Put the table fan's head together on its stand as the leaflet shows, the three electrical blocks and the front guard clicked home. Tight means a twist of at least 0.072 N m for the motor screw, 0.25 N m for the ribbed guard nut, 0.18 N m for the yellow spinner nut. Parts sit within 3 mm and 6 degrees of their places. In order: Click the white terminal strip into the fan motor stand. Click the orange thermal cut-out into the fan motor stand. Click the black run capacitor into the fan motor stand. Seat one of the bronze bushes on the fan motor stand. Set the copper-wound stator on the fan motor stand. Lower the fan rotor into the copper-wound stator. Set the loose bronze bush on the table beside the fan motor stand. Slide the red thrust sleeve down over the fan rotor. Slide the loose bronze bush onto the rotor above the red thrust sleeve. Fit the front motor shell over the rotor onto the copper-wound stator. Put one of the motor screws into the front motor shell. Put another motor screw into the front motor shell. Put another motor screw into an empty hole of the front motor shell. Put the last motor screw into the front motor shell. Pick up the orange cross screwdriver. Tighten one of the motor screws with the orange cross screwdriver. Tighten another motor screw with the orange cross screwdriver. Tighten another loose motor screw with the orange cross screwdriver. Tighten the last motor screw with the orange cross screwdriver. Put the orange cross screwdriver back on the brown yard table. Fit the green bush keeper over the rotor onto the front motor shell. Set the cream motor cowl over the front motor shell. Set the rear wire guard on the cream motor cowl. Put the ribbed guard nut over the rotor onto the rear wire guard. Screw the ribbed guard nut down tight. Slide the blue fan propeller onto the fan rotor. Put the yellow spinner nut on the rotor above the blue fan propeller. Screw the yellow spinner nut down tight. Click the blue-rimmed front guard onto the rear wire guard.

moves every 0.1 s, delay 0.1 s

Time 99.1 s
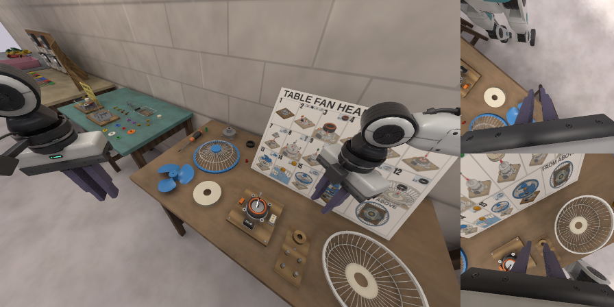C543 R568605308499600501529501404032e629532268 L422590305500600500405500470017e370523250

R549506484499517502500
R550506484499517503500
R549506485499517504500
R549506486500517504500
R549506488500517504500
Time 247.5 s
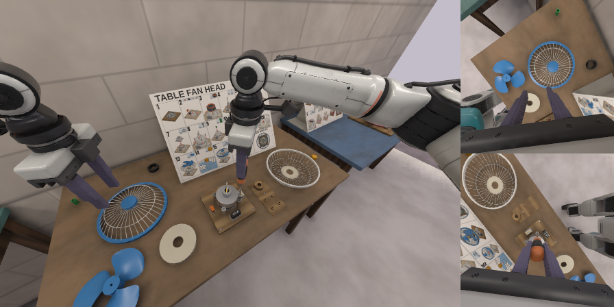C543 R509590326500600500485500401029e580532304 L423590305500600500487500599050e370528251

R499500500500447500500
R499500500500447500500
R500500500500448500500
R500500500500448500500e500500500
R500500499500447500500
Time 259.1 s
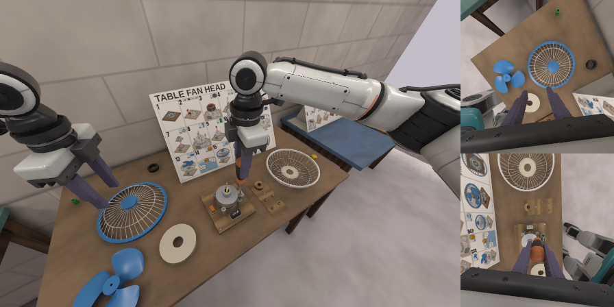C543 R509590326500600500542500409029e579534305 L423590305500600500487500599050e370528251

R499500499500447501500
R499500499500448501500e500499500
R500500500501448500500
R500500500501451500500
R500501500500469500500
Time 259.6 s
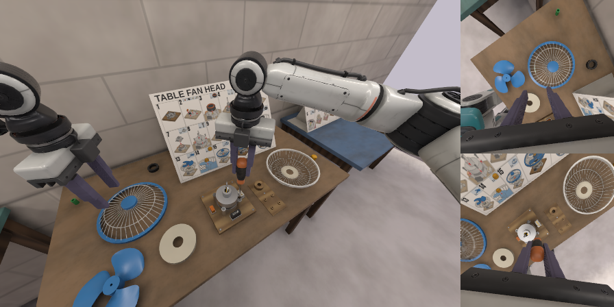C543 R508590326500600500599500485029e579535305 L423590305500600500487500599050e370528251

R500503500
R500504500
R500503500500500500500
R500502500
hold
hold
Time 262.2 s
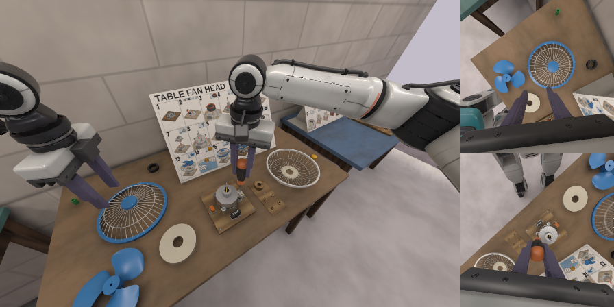C543 R509591326500600501412500548029e580532304 L423589305500600500487500599050e370528251

R500502500499553501500
R499502500499553500500
R499502499500553500500e499497500
R500501499500550500500
R500498500500532501500
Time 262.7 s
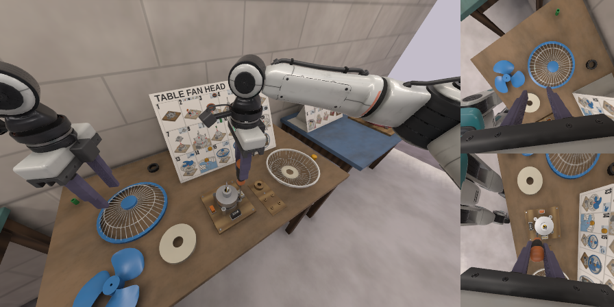C543 R509591326501600500481500598029e580531304 L423589305500600500487500599050e370528251

R500495500500508501500
R500495500500480500500
R500498500500458500500e500499500
R500500500500449500500
R500500500500448500500
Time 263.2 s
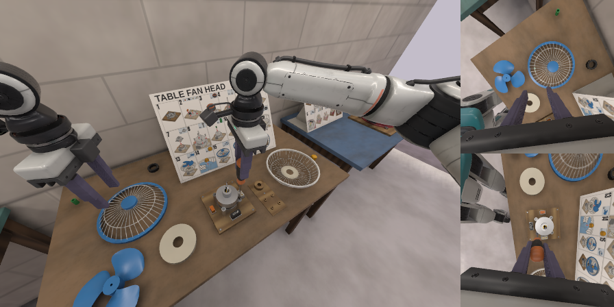C543 R509590326500600500459500591029e580531304 L423590305500600500487500599050e370528251

R500500500500448500500
R500499500500447500500
R501500500500447500500e500500500
R500500500500448500500
R500499500500448500500
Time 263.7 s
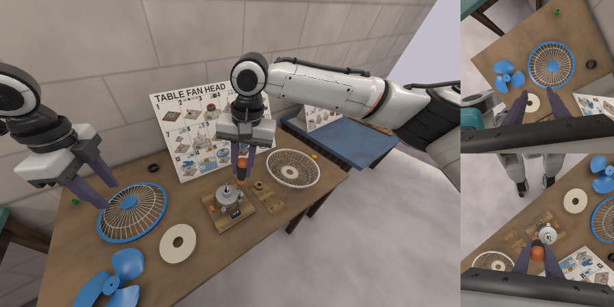C543 R509590326500600500401500516029e580533304 L423590305500600500487500599050e370528251

R500500500500447499500
R500500501500447500500
R500500500500448500500e500500500
R500500500500448500500
R500500500501447500500
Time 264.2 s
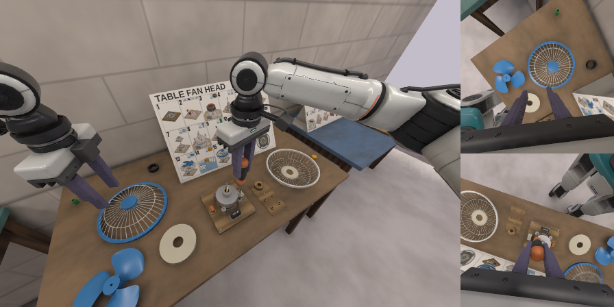C543 R509590326500600500432500426029e580534304 L423590305500600500486500599050e370528251

R500500500500447500500
R500499500500448500500
R499500500500448500500e499498500
R499500500500447500500
R500499500500447500500
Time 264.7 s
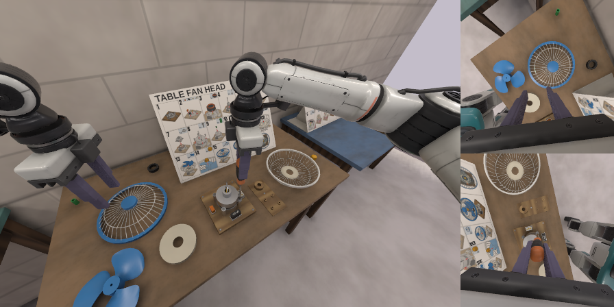C543 R508590326500600500534500406029e579535305 L423590305500600500487500599050e370528251

R500500500500448500500
R500500500500448500500
R500500500500448500500e500501500
R500500500500447501500
R500500500500451501500
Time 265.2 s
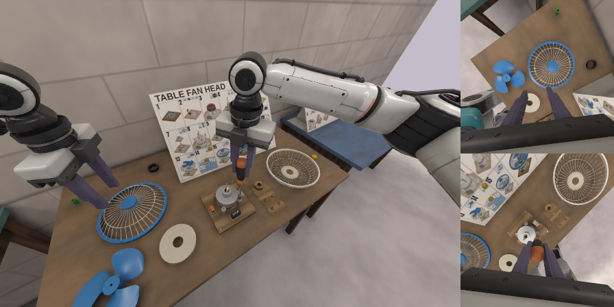C543 R508590326500600500594500467029e579536305 L423590305500600500486500599050e370528251

R500501500500470500500
R500503500500489500500
R500504500
R500503500
hold
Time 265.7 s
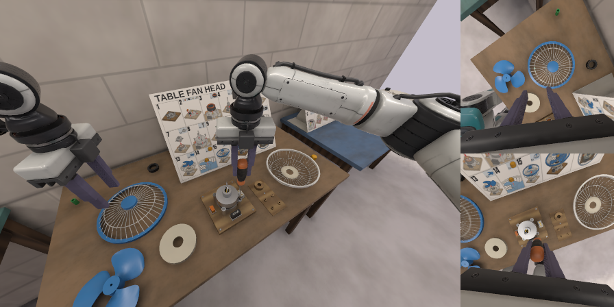C543 R508591326500600500600500504029e579537305 L423589305500600500487500599050e370528251

hold
R500502500500522500500e500498500
R500502500500544500500
R500502500500552500500
R500502500500553500500e500499500
R500502500500553500500
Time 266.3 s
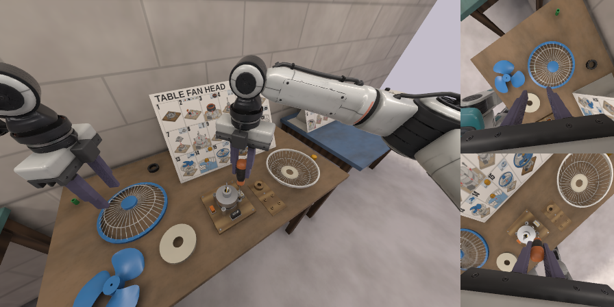C543 R508592326500600500589500454029e579537305 L423590305500600500487500599050e370528251

R500502500500553500500
R500502500500553500500e500499500
R500502500500554500500
R501502500500554500500
R501502500500553500500e502496499
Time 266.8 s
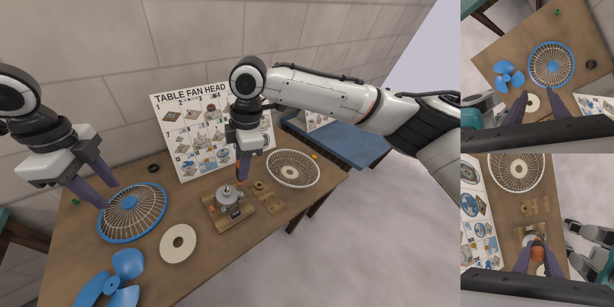C543 R508592326500600500510500401029e579536305 L423590305500600500487500599050e370528251

R501502500500553500500
R500502500500553500500
R500502500500553500500
R500502500500553500500
R500502499500553500500
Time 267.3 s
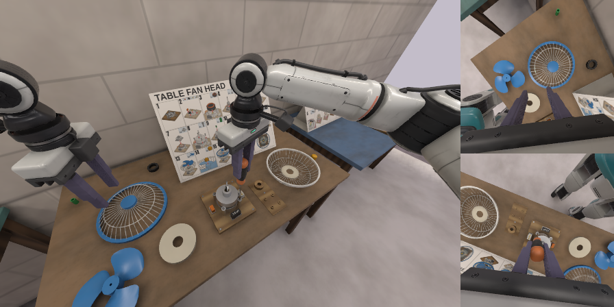C543 R509591326500600500423500437029e580534305 L423589305500600500487500599050e370528251

R500502499500553500500e503497499
R500502499500553501500
R500502500499553501500
R500502500499553500500
R500502500499553500500e500498500
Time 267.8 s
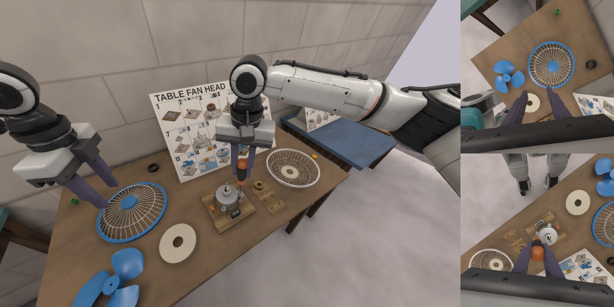C543 R509591326500600501405500530029e580534305 L423589305500600500487500599050e370528251

R500502499500553500500
R500502499500553500500
R500502500500553500500e502497499
R500501500500550501500
R500498500500532501500
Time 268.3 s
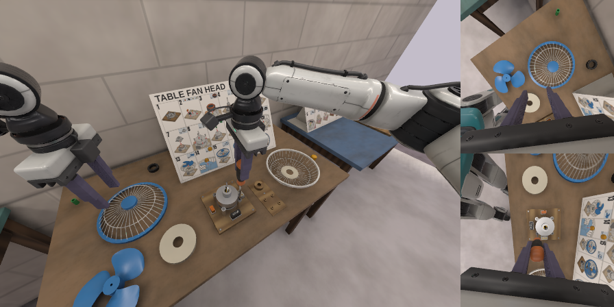C543 R509592326501600500473500596029e580532304 L423590305500600500487500599050e370528251

R499495500500508500500
R499495500500480500500
R500497500500458500500
R501500500500449500500
R501500500500448500500e501502500
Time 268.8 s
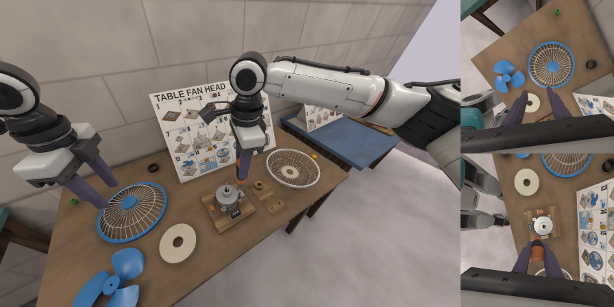C543 R509590326500600500459500591029e580533304 L423589305500600500487500599050e370528251

R500500500500448500500
R500500500500448500500
R500500500500447500500e500501500
R500500500500447499500
R500500500500448499500
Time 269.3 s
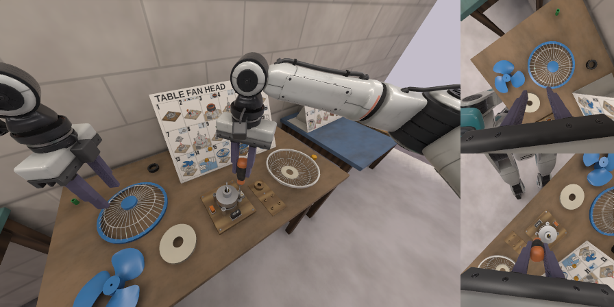C543 R509590326500600500401500516029e580534304 L423590305500600500487500599050e370528251

R500500500500448500500
R500500500500447500500e500500500
R500499501500447500500
R500499500500448500500
R500500500500448500500
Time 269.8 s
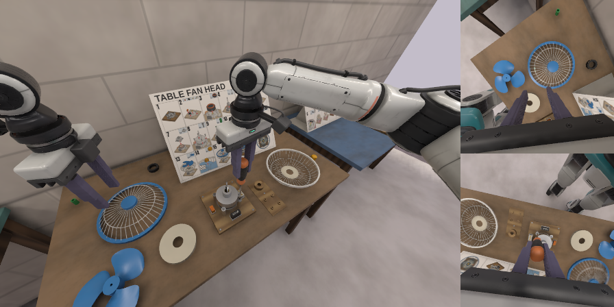C543 R509590326500600500425500434029e580535305 L423590305500600500486500599050e370528251

R500500500500447500500
R499500500500447500500e500500500
R499500500500448500500
R500499500500448500500
R500500500500447500500
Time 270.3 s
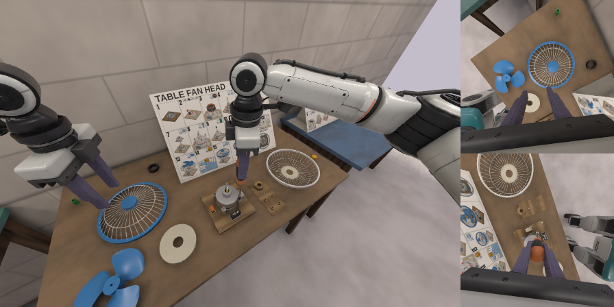C543 R508591326500600500514500401029e579536305 L423590305500600500487500599050e370528251

R500500500500447500500e500500500
R500500500500448500500
R500499500500448501500
R500500500500447501500
R500500500501451500500e500500500
